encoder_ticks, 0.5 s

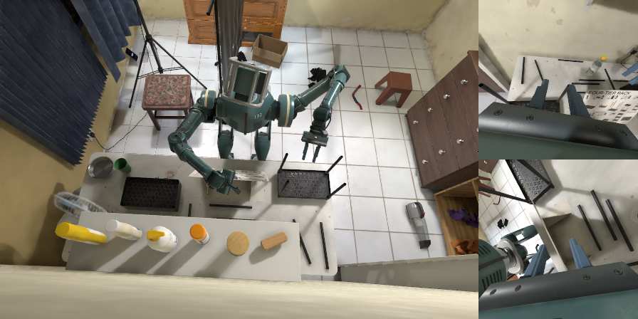R joints 110 21 -88 68 129 -98 -18, 483 -47 321, -24 34 -91, 91 -25 -33, 44. L joints 37 133 -2 129 124 -44 22, 378 301 430, 80 -16 -58, -20 -98 0, 37. Torso joints 288. Base. Camera 888 -21 1582, -39 0 -92, -5 100 2
3304,2287,1043,2817,3510,928,1841,44,2464,3557,2028,3515,3464,1549,2299,37,288,0,0,2048

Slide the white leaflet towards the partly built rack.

3244,2242,1061,2726,3584,841,1715,44,2465,3557,2027,3517,3463,1550,2300,37,288,0,0,2048
